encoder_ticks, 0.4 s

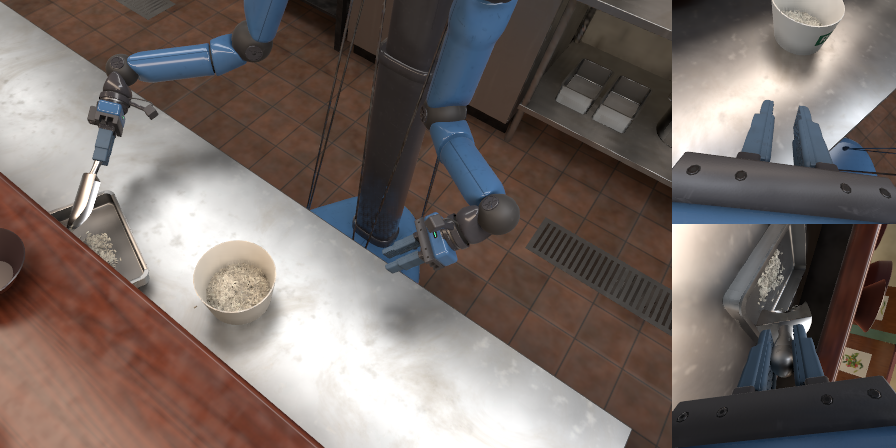R joints 42 12 74 68 -73 -14, 572 -395 116, 80 47 -38, 17 43 89, 21. L joints 47 -13 118 54 -101 101, 390 290 159, 56 -56 -61, -71 -71 0, 24. Torso joints 814. Camera 896 478 1037, -47 -31 -83, -61 79 6
2528,2181,2894,2818,1223,1893,21,2584,1904,3395,2657,894,3201,24,814

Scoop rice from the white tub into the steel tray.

2531,2181,2891,2815,1226,1739,0,2585,1904,3395,2658,894,3200,24,814
